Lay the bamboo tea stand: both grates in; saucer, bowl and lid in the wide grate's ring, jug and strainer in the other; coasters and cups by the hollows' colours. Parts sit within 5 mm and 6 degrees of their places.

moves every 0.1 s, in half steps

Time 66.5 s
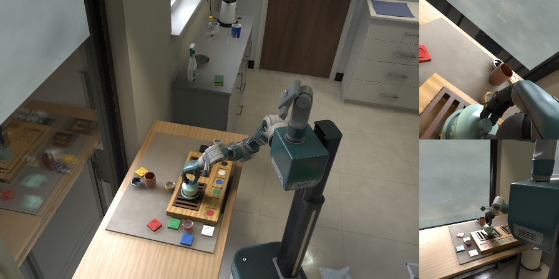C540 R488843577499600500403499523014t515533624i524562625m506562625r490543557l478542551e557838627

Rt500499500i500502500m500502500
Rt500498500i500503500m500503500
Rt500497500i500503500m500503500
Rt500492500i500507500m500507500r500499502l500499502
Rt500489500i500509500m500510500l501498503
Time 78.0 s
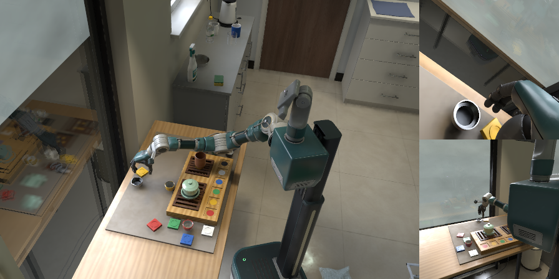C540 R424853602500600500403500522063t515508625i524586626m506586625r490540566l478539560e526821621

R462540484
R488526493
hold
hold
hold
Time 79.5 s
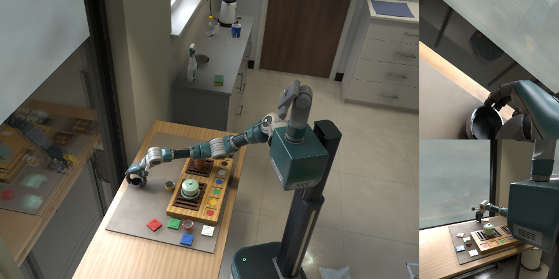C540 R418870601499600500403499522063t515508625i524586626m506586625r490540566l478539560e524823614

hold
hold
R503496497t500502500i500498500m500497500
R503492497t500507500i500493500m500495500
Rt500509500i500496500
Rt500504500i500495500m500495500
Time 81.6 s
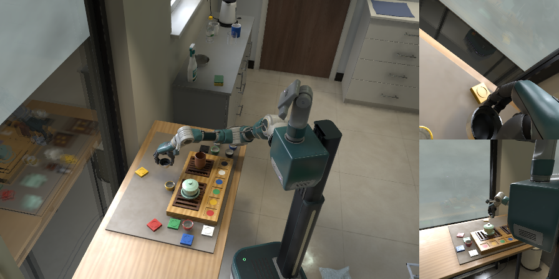C540 R457844613498600500403498522051t515514624i524580626m506579625r490541557l478541552e552825644

R623456538t501522496r499501499
R623458538
R623462538
R616468535t502524496r500501500
R605478532
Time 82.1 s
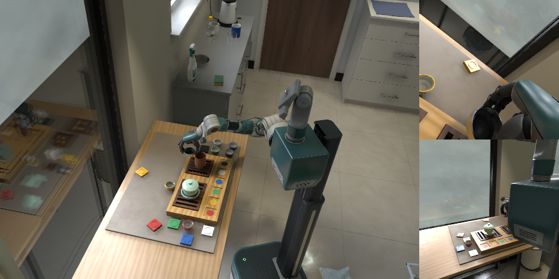C540 R488834623498600500402498522051t515514624i524580625m506579625r490542556l478541551e579821655

R577498524
R548514515
R521514507
R507506502
hold
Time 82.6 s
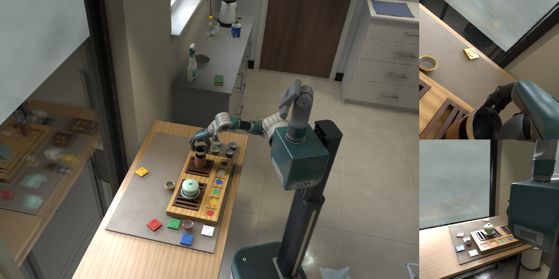C540 R499835627499600500402499522051t515514624i524580625m506579625r490543556l478541551e592822654

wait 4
R499500498
hold
hold
hold
R501510496502502499500
R503522495
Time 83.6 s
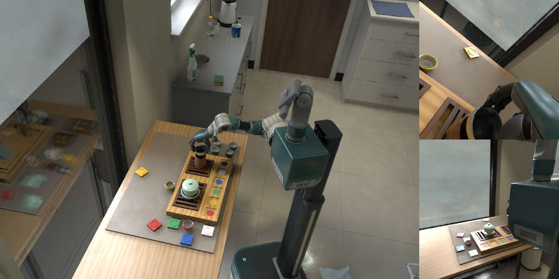C540 R499837627499600501403499522051t515514624i524580625m506579625r490543556l478541551e592822654

R501522496502500501500
R501514498
R501514498
R501518498m501489497
R501520498
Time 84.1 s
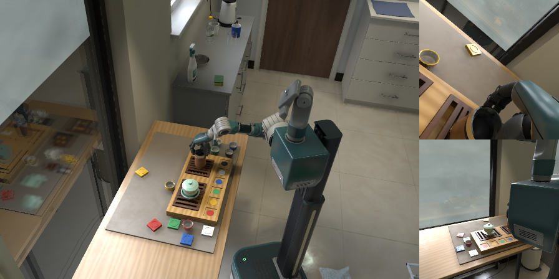C540 R499842626499600502403498522051t515513624i524580625m506579625r490543556l478541551e595824652

R501516498
R502510499
Rt503526495i498486498
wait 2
Rt501514498i499493499m500494499
Rt499500500i501500500m500500501
Rt500499500i500501500m500501500
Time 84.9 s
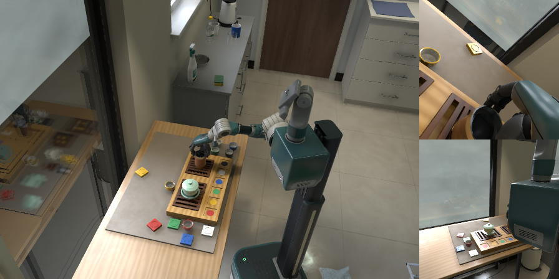C540 R499843627498600502402498522054t515512624i525581625m506580625r490543556l478541551e596824651

Rt500499500i500502500m500502500
Rt500499500i499502500m500502499
Rt500498500i500503500m500502500
Rt500496500i500504500m500504500r500499502l500499501
Rt500497500i500502500r500498506l501498505
Rl500499504
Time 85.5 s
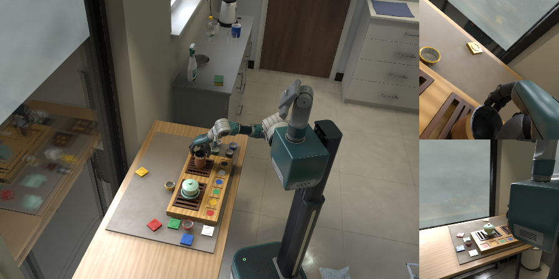C540 R499843627499600502403498522062t516508624i524586625m507585625r490541558l478540553e596824651

Rt499500500r500499503l500499503
Rr500500502l500500502
Rr500500502
R499492498l501500502
R500480500r500500502
R496468493r500500502l500500502
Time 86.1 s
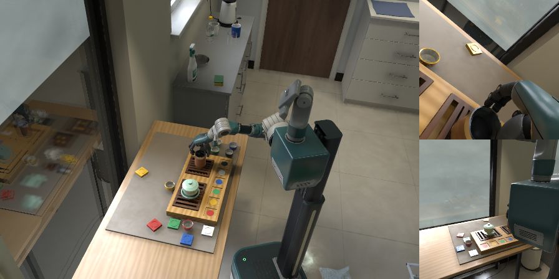C540 R499842627499600502403498522063t515508624i524585625m507585625r490540564l479539557e595824652

R490462480500496500500r500500502l500500502
R475466455500490500500
R458478427500484500500
R443488404499476498500
R436496392499470498500
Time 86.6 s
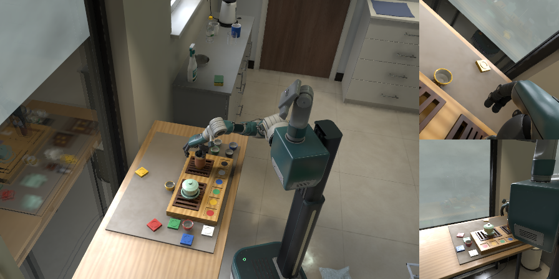C540 R491835613499600502401499511063t515508624i524585625m507585625r490540566l478539559e577822654

R435500388498466501500
R435504388498462501500
R436508385498458501500
R436512385496456501500
R438516385496456501500
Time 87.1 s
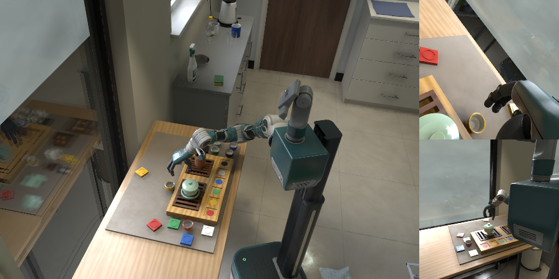C540 R474837585500600502403500477063t515508624i524585625m507585625r490540566l478539559e550824644

R438522387497456503500
R439528388497458503500
R441534388498460501500
R443540389498460501500
R446548391497462503500
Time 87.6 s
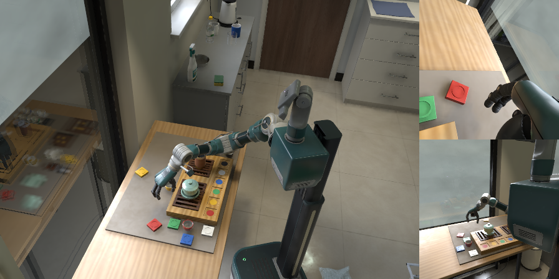C540 R458844556500600501418500443063t515508624i524585625m507585625r490540566l478539559e532826624

R451556400497468503500
R458560410498474501500
R468558432498480501500
R482550457497488503500
R494534479497494503500
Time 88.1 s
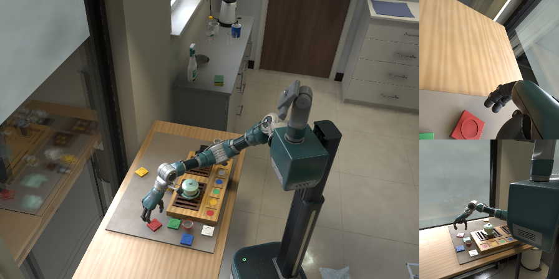C540 R447858537500600500431500428063t515508624i524585625m507585625r490540566l478539559e525825608

R502516491
R503504495
hold
hold
R500514500t500501500i499499500
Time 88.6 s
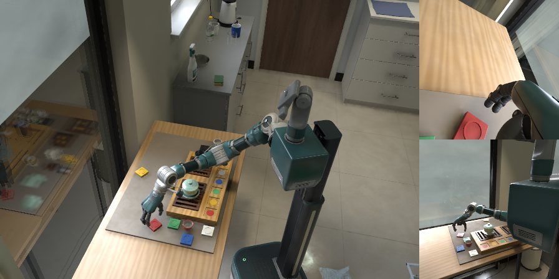C540 R447861536499600499432498427063t515508624i524585625m507585625r490540566l478539559e525826607

R500530500t501508500i499496500m500496500r500500499l501500499
R502540499502500499500t500502500i500498500m500498500r500500501l501500500
R501538498t500506500i500497500m500497500r500499500
R501530498t500498500i501500500m500500501r500500501
R502522499t500499500
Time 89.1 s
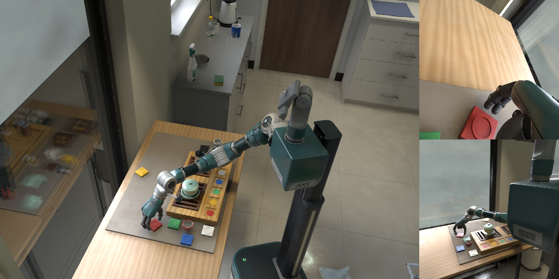C540 R446870536499600499432499427054t515513625i524582625m506583625r490540566l479539559e527828605

R502512499i500501500
hold
Rm500500499
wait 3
R504498499
R504496499
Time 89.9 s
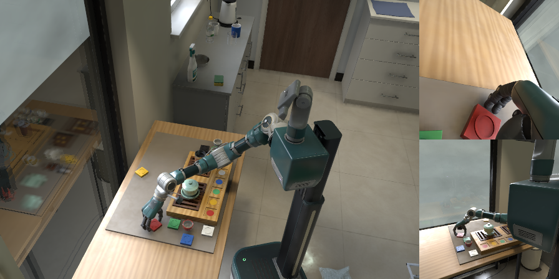C540 R446871536499600499432499427057t515511624i524583625m507583625r490540566l479539559e527828605

hold
R502498499
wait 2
Rt500505500i500495500m500495500
hold
Ri500495500m500495500
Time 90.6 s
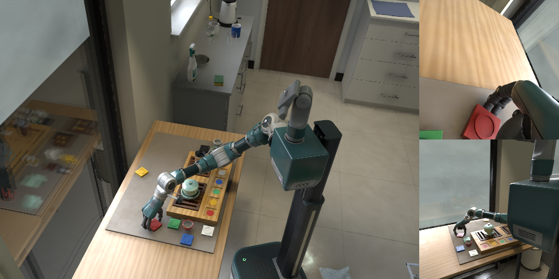C540 R446871536499600499432499427050t515514625i524579625m506579625r490540566l479539559e527828605

Rt500499500i500499500m500499500
Rt500510499i499495500m500496500r500500499l500500499
Rt501521496i499490499m500491498r500500497l500500497
Rt502530493i499486498m499487497
Rr500500497
Rt503529493i499484497m499485496r500500497l501500498
Rl501501498
Rr500500497l501501498
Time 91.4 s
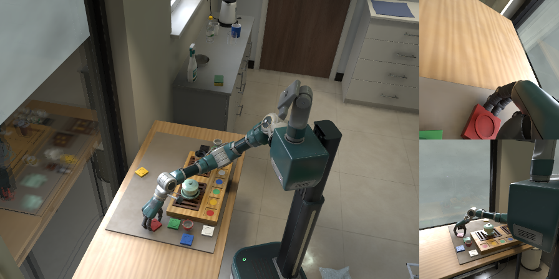C540 R446871536499600499432499427046t515517624i524578625m506578625r490540561l479540555e527828605

Rr500500497l500500498
R503492497t502527493i499485497m500486496l500500498
R503482497t502526494i499486498m500487497r500501497l500500498
R515464500500504500500l500501498
R533446505500514500500t502525495
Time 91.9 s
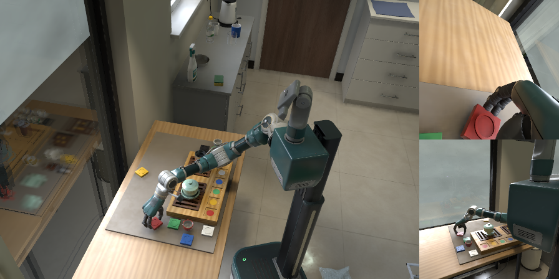C540 R448866536499600499430499428046t515516624i524578626m507578625r490541557l479541552e527828606

R562438512500526500500i499487498r499501499
R590440516500540500500e551532527
R607448519502550499500t502524495m499488497r500501499l500501499
R614458521502556499500t502523495i498488498m499489497r500501499
R612468522502558499500
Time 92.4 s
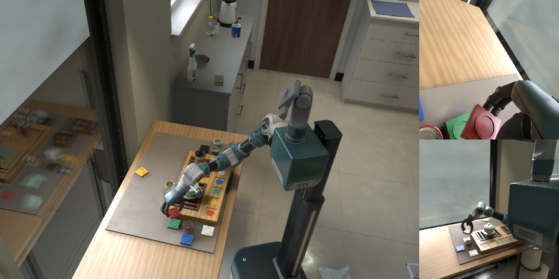C540 R473853541498600500408498461046t515516624i523578625m506578625r490542556l478542551e540836612

R612478522502558499500t502524495r500501499
R617486523501558498500t502525495i499487498m500488497
R621494524501556498500t502526494
R617506523502552499500
R608518521502544499500
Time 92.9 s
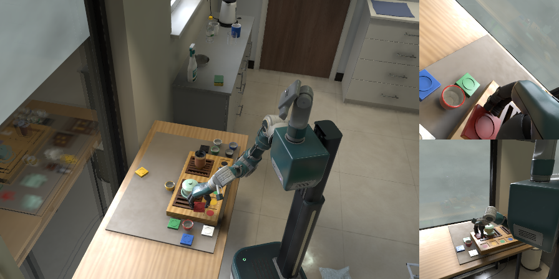C540 R502851548498600500400498509046t515516624i523578626m506578625r490543556l478542551e559845609

R588526516501532498500
R559528510501520498500e546508508
R530524504501510498500
R513512501
R506504498502500499500
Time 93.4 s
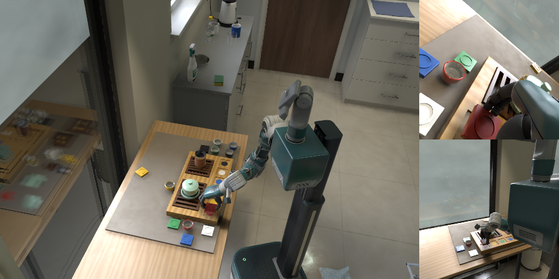C540 R513856550499600500403499522046t515516624i523578626m506578625r490543556l478542551e571847610

hold
hold
R500512500507498502500
R499524498510498505500
R501526498510498505500
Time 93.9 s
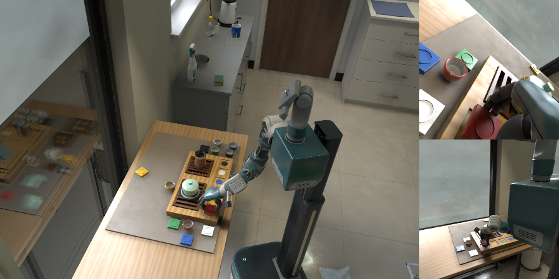C540 R512860550497600505402496521046t515516624i523578626m506578625r490543556l478542551e571847611

R503520497
R504514499
R504508499
R503504497501500502500
R505502495
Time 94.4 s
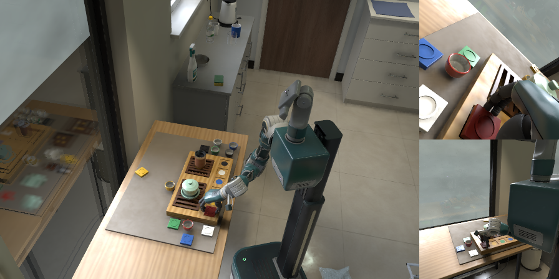C540 R513863550495600507402494521046t515516624i523578626m506578625r490543556l478542551e572847612

R503502495495500497500
R502502499490500495500
R501502502493500496500
R501500502495500497500t502525495
R500500500
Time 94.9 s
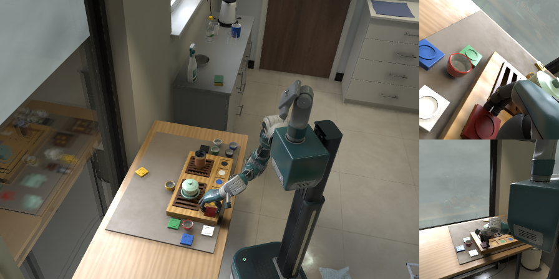C540 R513863550499600501402499521046t515516624i523578626m506578625r490543556l478542551e573847613

hold
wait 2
Rt501512498i500494499m500494498
R502500499t500500499i500500501m500499500
Rt500499500i500501500m500501500
Rt500499500i500502500m500502500
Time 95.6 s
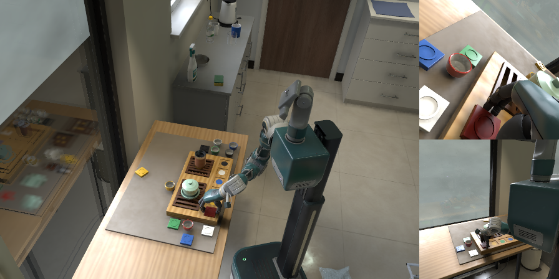C540 R513863550499600501402499521050t515514624i523579626m506579625r490543556l478542551e573847613

Rt500499500i500502499m500502500
Rt500498500i500503500m500503500
Rt500495500i500504500m500504500r500499504l500498503
Ri500502500m500502500
Rm500501500r500498507l501498506
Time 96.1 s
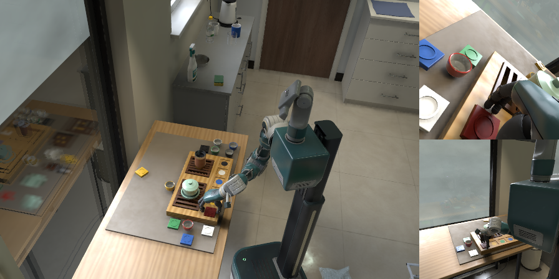C540 R513863550499600501402499521058t515510624i524583626m506583625r490542559l478540553e573847613

Rt500499500r500499504l500500504
Rt500501500l500500503
R502498499r500500502l500500502
R502490499t500502500
R502478499r500500502l500500502
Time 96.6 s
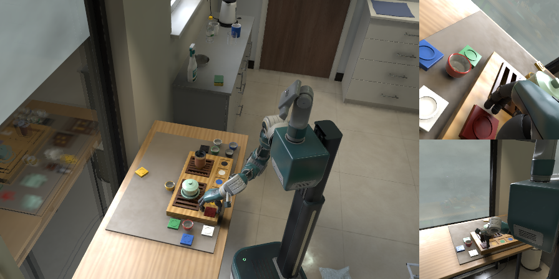C540 R513862550499600501402499521057t515510624i524582625m506583625r490541564l478540558e573847613

R497456503t500501500r500500502
R490432507500504500500
R471416521500506500500l501499501e470506454
R445414541500510500500e476508436
R425424559500512500500e477506426
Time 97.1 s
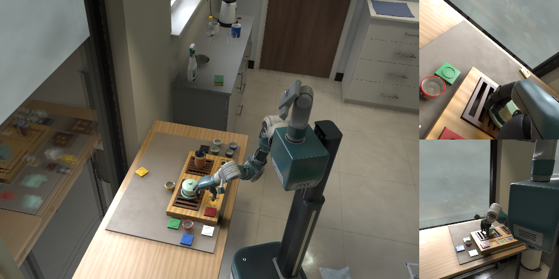C540 R504843557499600500404499526057t515511624i524582625m506583625r490541566l479539560e567848603

R415438568502512499500e465498435
R409454574502514499500e449490460
R404466577502516501500
R400478579501516502500
R398488581501516502500
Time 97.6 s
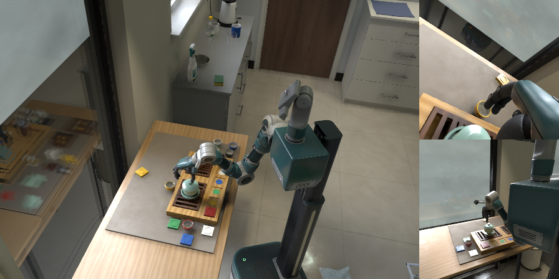C540 R479834576500600500408500538057t515511624i524582625m506583625r490541566l479539560e554845595

R400498580501518502500e443474533
R400508581502518501500e445472541
R400516579502518501500e452472537
R402526578501518502500
R404534577501518504500
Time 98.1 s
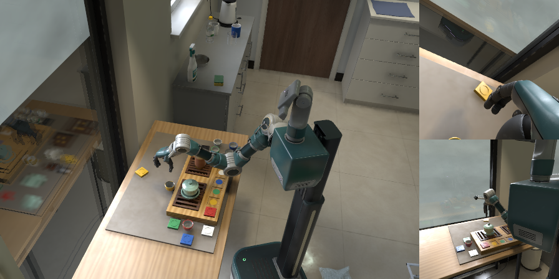C540 R452837597501600500415500553057t515511624i524583625m506583625r490541566l479539560e540838602

R406544577501516504500
R409552574502516501500
R410560571502514501500
R417564565501512504500
R427566558501510504500
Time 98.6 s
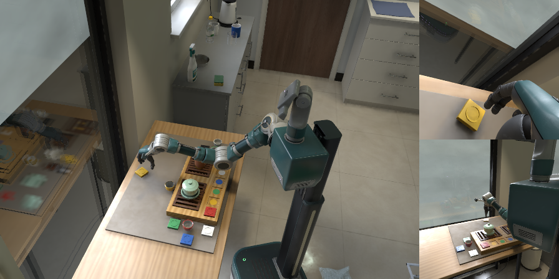C540 R429852616500600500422500563057t515511624i524583625m506583625r490541566l479539560e529830605

R445560547503508503500
R463548531503506503500
R482530516
R495512505501502502500
hold
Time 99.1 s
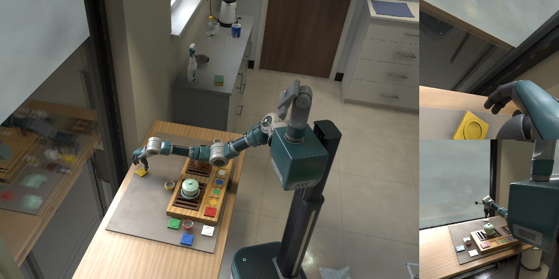C540 R421861621500600501425499566057t515511624i524583625m506583625r490541566l479539560e524825605

hold
R502514499
R504528501501500502500
R504538499
R504536499
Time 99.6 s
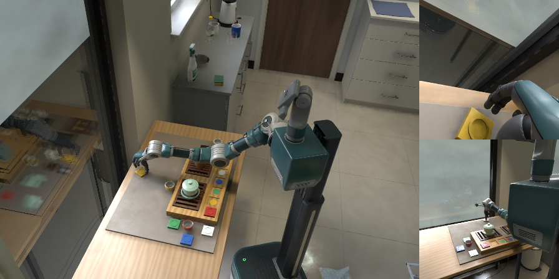C540 R421867622499600501425499566057t515511624i524583625m506583625r490541566l479539560e525826605

R504528499
R504520499
hold
R501502498
hold
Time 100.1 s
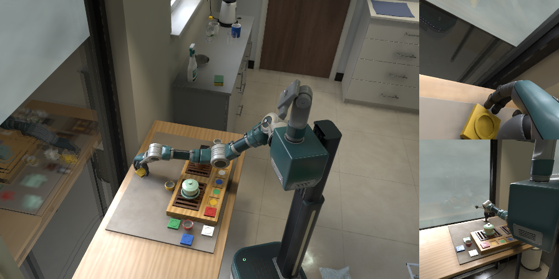C540 R421871622499600501425499566057t515511624i524583625m506583625r490541566l479539560e525827605

hold
Rt500503500i500497500m500497500
Rt500505500i500495500m500495500
Rt500505500i500495500m500495500
Rt500505500i500495500m500495500
Rt500501500i500499500m500499500
Rt500512499i500495500m500495499r500500499l500500499
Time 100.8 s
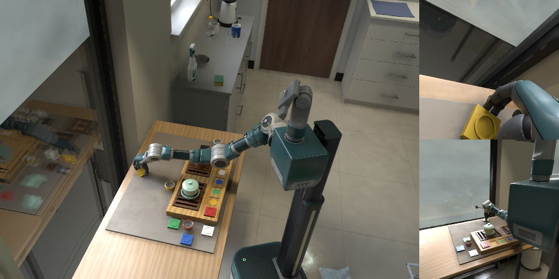C540 R421871622499600501425499566050t515514624i524578626m506578626r490541566l479539560e525827605

Rt501523496i499490498m500490497r500500497l500500497
Rt502530493i499486497m499487496l501500497
Rm499486496r500500497
R501496498t503529493i499485497m499485496r500500497l501501497
hold
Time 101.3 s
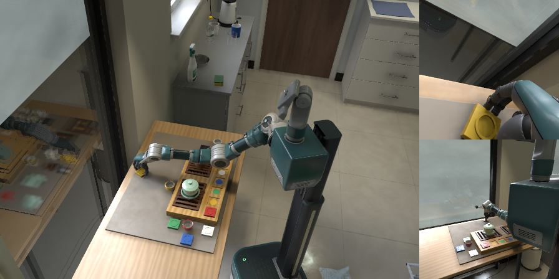C540 R421871622499600501425499566046t515516624i524577625m506577625r491540561l479539555e525827605

Rr500500497
R504496499r499500497l500500498
R504484499t502527494m500486497l500500498
R505466496
R514436490500498500500t502526494i499487498m500487497r500501498l500501498
